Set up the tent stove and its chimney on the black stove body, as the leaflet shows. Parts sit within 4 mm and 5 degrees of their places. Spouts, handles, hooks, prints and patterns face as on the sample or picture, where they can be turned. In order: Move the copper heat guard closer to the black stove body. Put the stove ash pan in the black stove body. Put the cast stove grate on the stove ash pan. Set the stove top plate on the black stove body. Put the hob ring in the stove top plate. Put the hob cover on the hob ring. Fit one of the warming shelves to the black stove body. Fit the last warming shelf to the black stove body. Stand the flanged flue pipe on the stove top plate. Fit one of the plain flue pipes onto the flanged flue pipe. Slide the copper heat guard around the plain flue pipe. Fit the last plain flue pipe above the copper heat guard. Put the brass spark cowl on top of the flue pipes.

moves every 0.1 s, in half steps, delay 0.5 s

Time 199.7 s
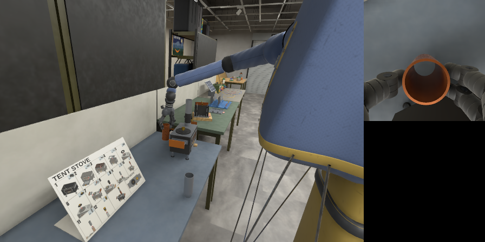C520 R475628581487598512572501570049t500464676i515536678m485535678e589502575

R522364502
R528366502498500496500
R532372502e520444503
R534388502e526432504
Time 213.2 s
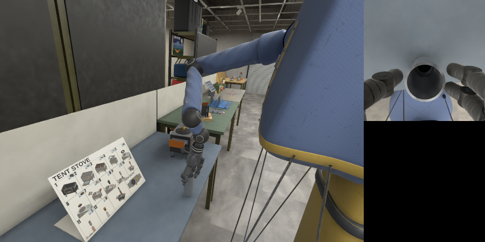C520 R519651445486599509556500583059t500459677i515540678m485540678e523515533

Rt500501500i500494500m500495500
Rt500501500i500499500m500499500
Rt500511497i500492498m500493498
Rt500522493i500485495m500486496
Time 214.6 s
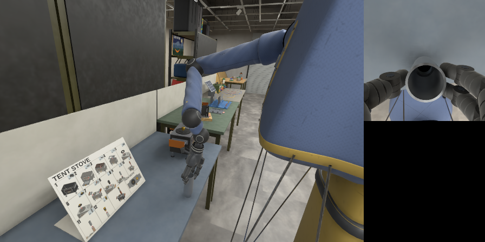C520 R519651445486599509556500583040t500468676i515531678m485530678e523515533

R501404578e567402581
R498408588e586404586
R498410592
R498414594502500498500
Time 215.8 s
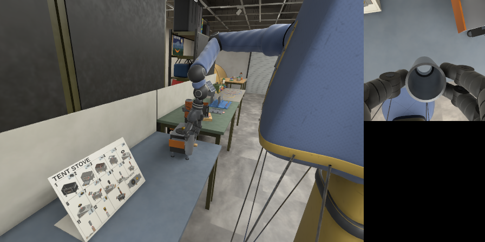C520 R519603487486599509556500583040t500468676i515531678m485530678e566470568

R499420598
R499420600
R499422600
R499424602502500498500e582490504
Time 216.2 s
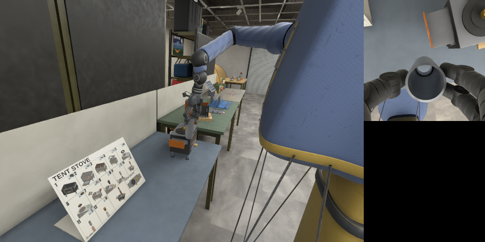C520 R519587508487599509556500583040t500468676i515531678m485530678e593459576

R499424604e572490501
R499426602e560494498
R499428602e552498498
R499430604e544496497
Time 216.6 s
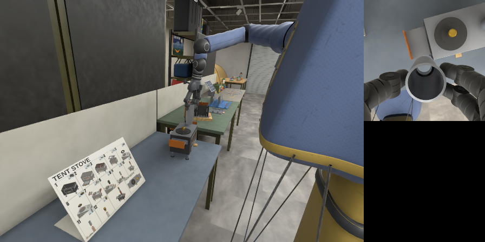C520 R519571529487599508555500583040t500468676i515531678m485530678e615456579

R501432606
R499436608
R500444610502502498500e514490497
R499458606e506474494
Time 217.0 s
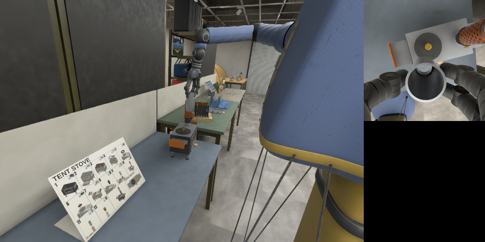C520 R519556552488599508555500583040t500468676i515531678m485530678e629454578

R498478592e500480496
R498504556
R500524522
R502522502
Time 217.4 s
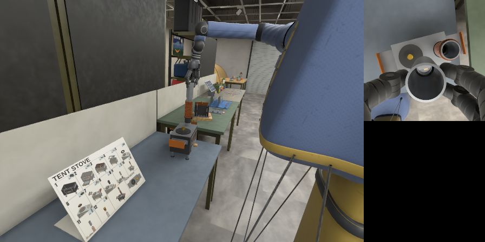C520 R519544575488599508556500583040t500468676i515531678m485530678e636453578

hold
hold
R500496494502500500500
hold
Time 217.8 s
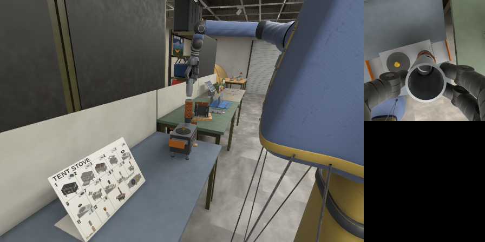C520 R519544589488599508556500583040t500468676i515531678m485530678e636451577

hold
R502500496
R504502496
R504504494502500502500
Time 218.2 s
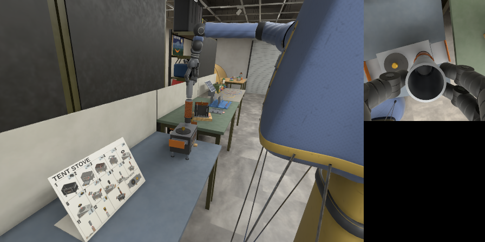C520 R519545589488599509556499583040t500468676i515531678m485530678e636451578

R504504494
R502506494
R502506496
R500508496
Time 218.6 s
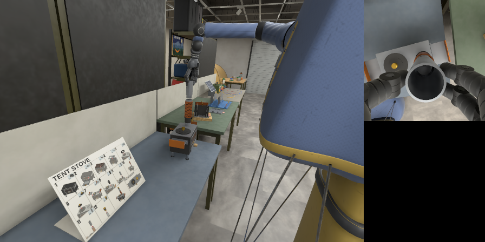C520 R519546589488599509556499583040t500468676i515531678m485530678e636452578

R500508496
R500508496
R502506496
R502508496
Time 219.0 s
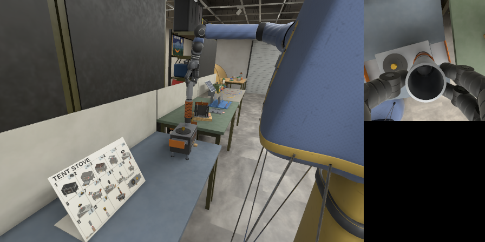C520 R519548589488599510556498583040t500468676i515531678m485530678e637453578

R502512496
R500514498
R502514498
R502514498
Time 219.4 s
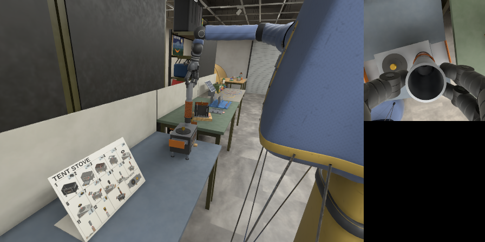C520 R519550588488599510556499583040t500468676i515531678m485531678e637454578

R502516496
R502516496
R502514496
R502510496
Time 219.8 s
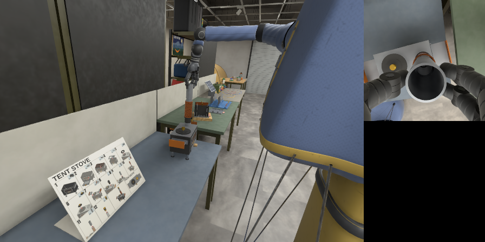C520 R519552589487599510556499583040t500468676i515531678m485531678e636454578

hold
hold
R502496496
hold
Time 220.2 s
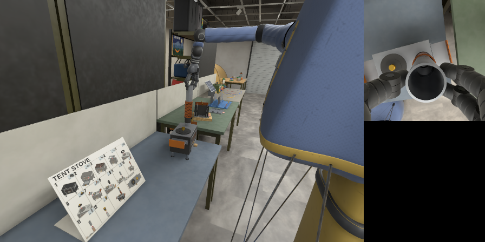C520 R519555589488599510556498583040t500468676i515531678m485531678e636455578

hold
R500496496
R502494496
hold
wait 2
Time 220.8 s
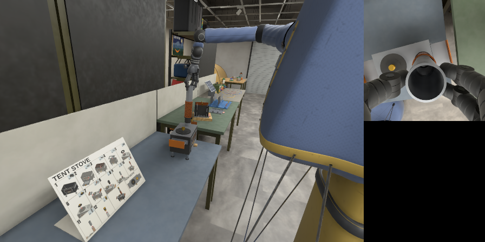C520 R519555589488599510556499583040t500468676i515531678m485531678e637456578

hold
R500496496t500515496i500487497m500488497
Rt500501500i500499500m500499500
Rt500499500i500501500m500501500
Rt500498500i500502500m500502500
Rt500497500i500503500m500503500
Rt500493500i500508500m500507500
Rt500484500i500516500m500516500
Rt500486500
Rt500491500m500510500
hold
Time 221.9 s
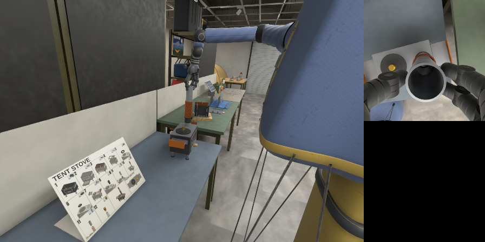C520 R519555588487599510556499583046t500465676i515533678m485533678e637456578

hold
hold
hold
hold
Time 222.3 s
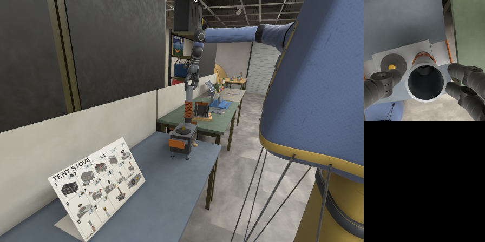C520 R519555589488599510556499583074t500451676i515547679m485547678e637456578

R502490496
R502478496
R500456494
R497426492
R473418486
R430434475e428450493
R394468463500502498500e390448490
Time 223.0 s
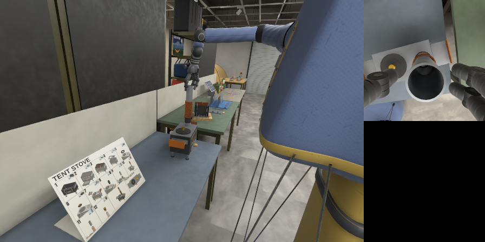C520 R519554588487599510556499583076t500450676i515549678m485549678e637455578

R381500452500504498500e380464490
R383526446500504500500e385482488
R394538443500504502500e391494486
R400548439500504502500e393504485
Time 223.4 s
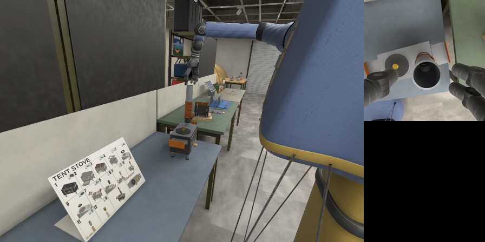C520 R515541587487599510556499583077t500450676i515549678m485549678e631449577

R404552437e393512483
R404558435500504504500e393518479
R408562434
R410566432500504502500
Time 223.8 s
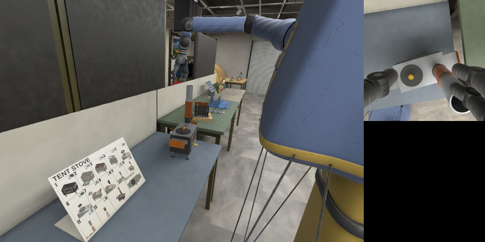C520 R491542578489599510558498582077t500450676i515549678m485549678e605442575

R413566430500504502500
R415568428500506502500
R419568428
R423570427502504504500
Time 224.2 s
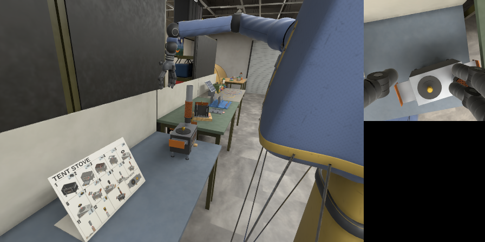C520 R470554566489599510560499580077t500450676i515549678m485549678e582444570

R425572425502504504500e409544456
R425572425500504502500
R425572423500504502500
R427574421500504502500
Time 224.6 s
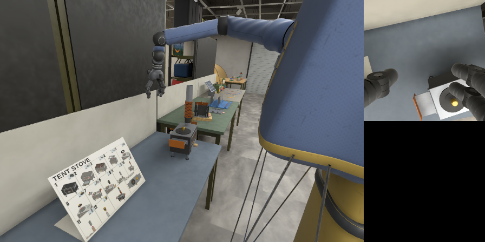C520 R452569552489599510563499578077t500450676i515549678m485549678e560451563

R429574419500504502500
R431572419500506504500
R434572417
R436570415502504502500
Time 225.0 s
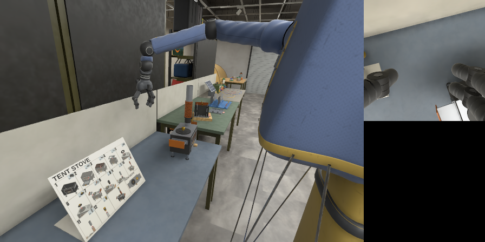C520 R435584537489599511565499576077t500450676i515549678m485549678e540460552

R438570412502504502500
R438570410502504502500
R442570410500504502500
R444568406
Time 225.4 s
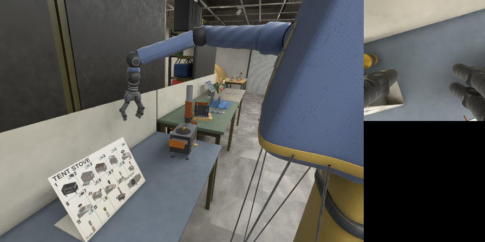C520 R420600521489599510568500574077t500450676i515549678m485549678e523472539

R449566402502504502500
R453562401
R459556399502502502500
R470550416500502502500
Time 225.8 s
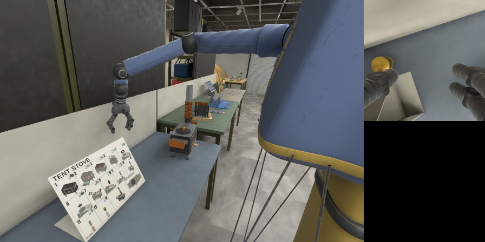C520 R406616503489599511570499572077t500450676i515549678m485549678e508485521

R483544449
R493534481
R500516496
hold
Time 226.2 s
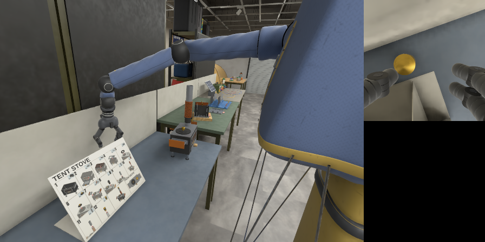C520 R395630483489599512571499570077t500450676i515549678m485549678e497498500

hold
hold
R498512500
R496530504
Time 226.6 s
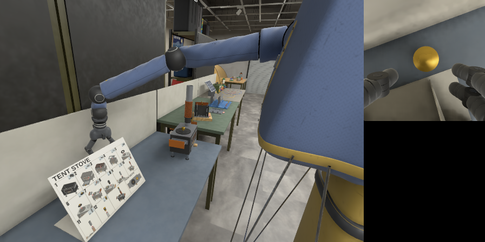C520 R391639474489599511572500570077t500450676i515549678m485549678e495504492

R495554510502500502500
R493568514
R493576512
R496574506
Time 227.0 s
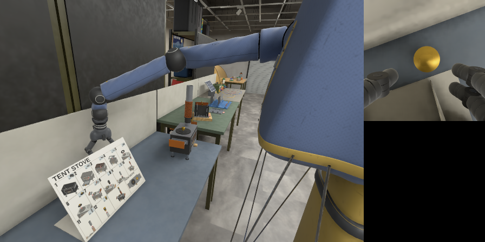C520 R391638474488599511572500570077t500450676i515549678m485549678e495504492

R498562504502502502500
R500548502
R500534502
R502526500
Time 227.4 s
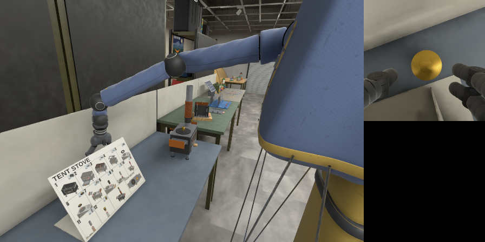C520 R389651477488599512572500570077t500450676i515549678m485549678e494515484

R502512500
hold
hold
hold
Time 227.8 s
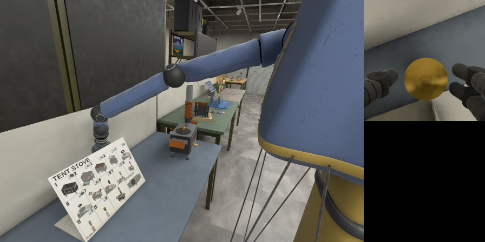C520 R388663478488599512572500569077t500450676i515549678m485549678e494525475

hold
hold
R508496499
hold
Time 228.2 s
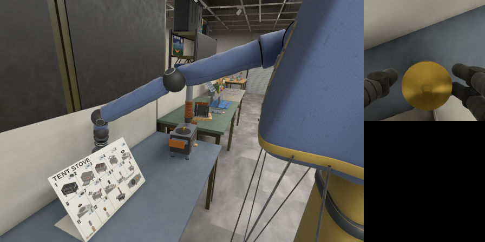C520 R388666478487598513572500569077t500450676i515549678m485549678e495527473

R506496498
hold
hold
Rt500505500i500495500m500495500
hold
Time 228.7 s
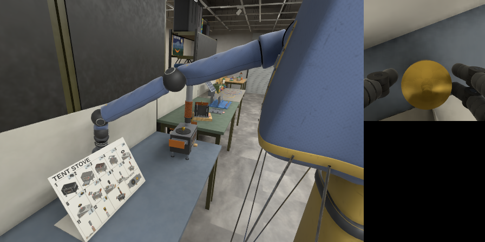C520 R388666478487598513572500569077t500450676i515549678m485549678e495527474

Rt500505500m500495500
Rt500505500i500495500m500495500
Rt500505500i500495500m500495500
Rt500505500i500495500m500495500
Rt500505500i500495500m500495500
Rt500505500i500494500m500495500
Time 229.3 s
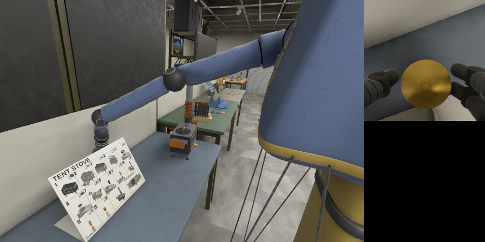C520 R388666478487598513572500569069t500454676i515546678m485545678e495527474

Rt500505500i500494500m500495500
Rt500505500i500494500m500495500
Rt500505500i500494500m500495500
Rt500505500i500494500m500495500
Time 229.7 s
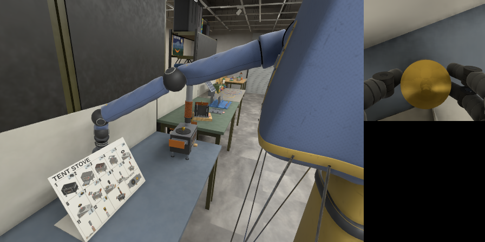C520 R388666478487598513572500569059t500459676i515541678m485540678e495527474

Rt500505500i500494500m500495500
Rt500499500i500499499m500499500
Rt500510497i500492497m500493498
Rt500520493i500484495m500485495
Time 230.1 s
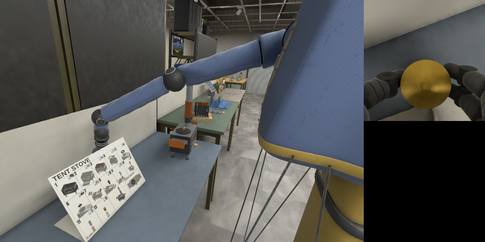C520 R388666478487598513572500569047t500465676i515534679m485534678e495527474

Rt500528489i500478493m500479493
Rt500527490
hold
hold
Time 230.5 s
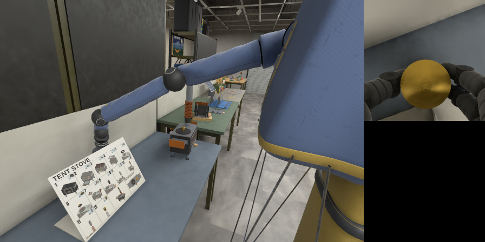C520 R388666478487598513572500569042t500467677i515531678m485531678e495527474

R504480498
R504462498
R502432500
R506410498
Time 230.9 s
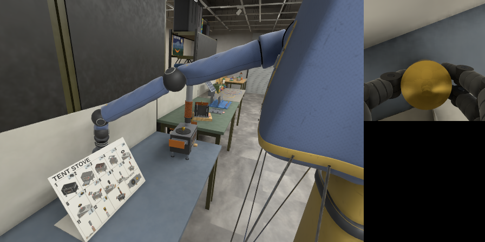C520 R388666478487598513572500569038t500469676i515530678m485530678e495527474

R512388505
R523382516
R536382531e512410581
R551392542
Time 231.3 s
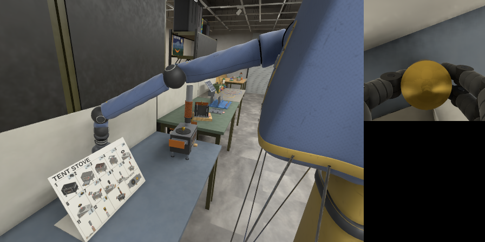C520 R388660478487598513572500569038t500469676i515530678m485530678e495521480

R561400550
R566406557498498496500
R568408559
R570412559
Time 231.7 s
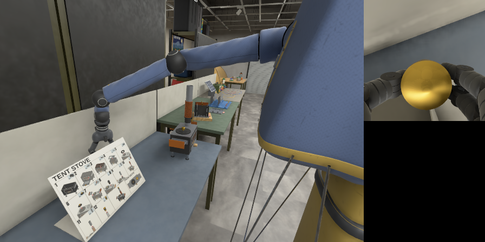C520 R393637482487598513572501569038t500469676i515530678m485530678e497501499

R572414561
R574416563
R574418561
R576420563
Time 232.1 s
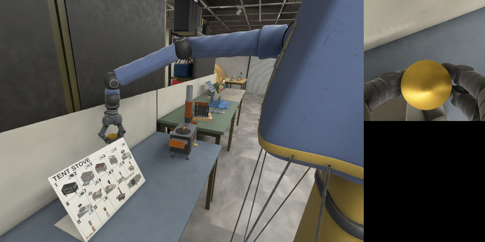C520 R406618493487598513572500570038t500469676i515530678m485530678e507485520

R576420563
R576422565
R576422565498500496500e578450557
R578424565
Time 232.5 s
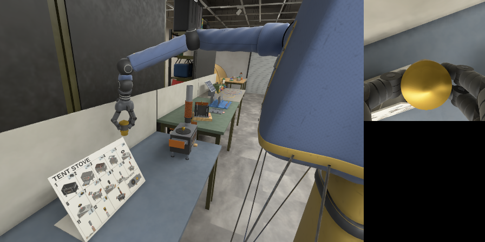C520 R421601506487598513572500570038t500469676i515530678m485530678e522472537

R578422565
R578426565
R580426568
R580426568
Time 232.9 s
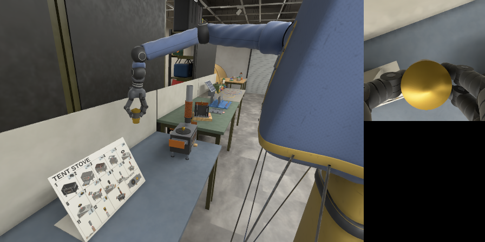C520 R436585519488598512571500570038t500469676i515530678m485530678e539461551

R580428568e590468536
R580430568e590470532
R582430568e592476530
R582430568
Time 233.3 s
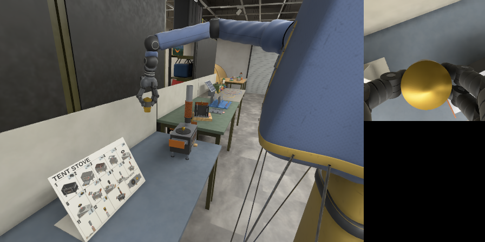C520 R452570533488599512572500570038t500469676i515530678m485530678e558453562

R581432570500500496500
R582434568
R581434570
R583436570e595496517
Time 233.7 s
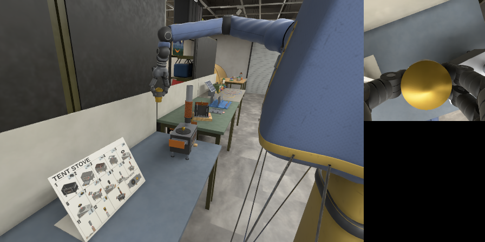C520 R469556548488599512572500570038t500469676i515530678m485530678e579446569

R585440572e593498512
R585442572e590496508
R585448572e588490504
R583456570500500498500e582482498
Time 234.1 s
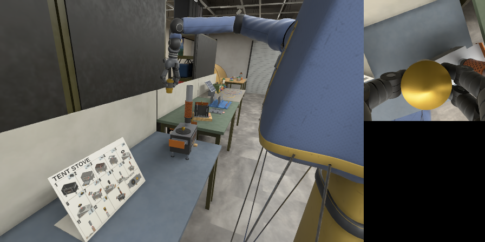C520 R486543562489599512571500570038t500469676i515530678m485530678e600444574

R580470566e574488497
R570486557e562500498
R544508535e536506500
R519526513
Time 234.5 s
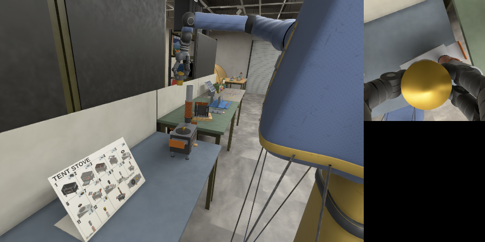C520 R503532578489599511571500570038t500469676i515530678m485530678e620442576

R502520500
R498506496
hold
hold
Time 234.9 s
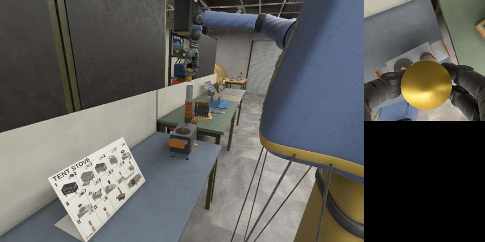C520 R518529589489599511571500570038t500469676i515530678m485530678e634441575

hold
hold
R498496496
R496496496
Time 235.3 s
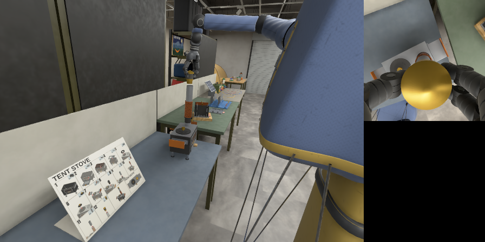C520 R518533590490599511571499570038t500469676i515530678m485530678e634442575

hold
R500496496
hold
hold
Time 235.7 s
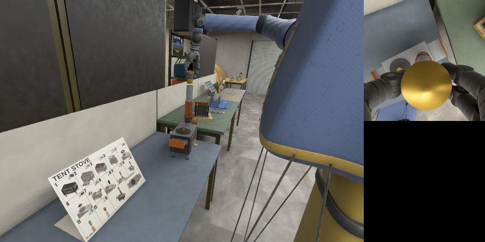C520 R518533590490599511571499570038t500469676i515530678m485530678e634442575

R502496496
R504500494
R507502492
R507502490502500502500
R507502490
R507502490
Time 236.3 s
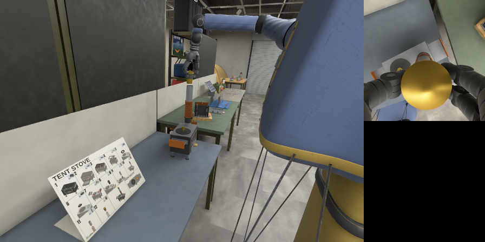C520 R517533590490599511571499570038t500469676i515530678m485530678e633442575

R507504492500502502500
R504506494
R502508496500500500500
R500508496
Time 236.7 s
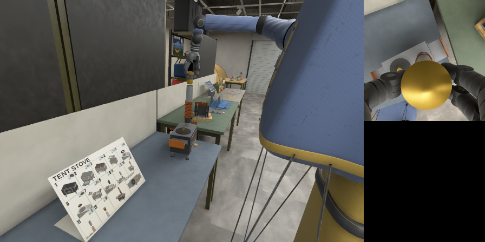C520 R518534589489599512571499570038t500469676i515530678m485530678e635444576

R500506496
R500506496
R502508496
R502510496
